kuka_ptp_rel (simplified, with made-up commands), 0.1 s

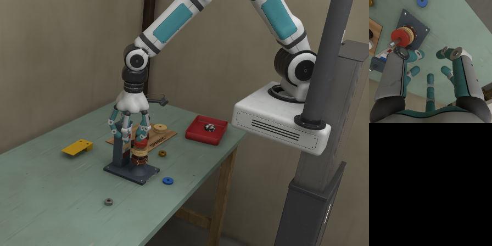R joints -43 33 107 0 40 -33, 440 352 195, 0 0 -100, 25 97 0, 52, tips 0 -34 146, 32 -11 147, 20 28 146, -20 27 146, -33 -10 147. Torso joints 788. Camera -269 1315 789, 43 -80 -41, -85 -52 12

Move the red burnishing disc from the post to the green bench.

PTP_REL {A1 2.14, A2 -1.96, A3 2.01, A4 0.01, A5 -0.04, A6 -2.15}
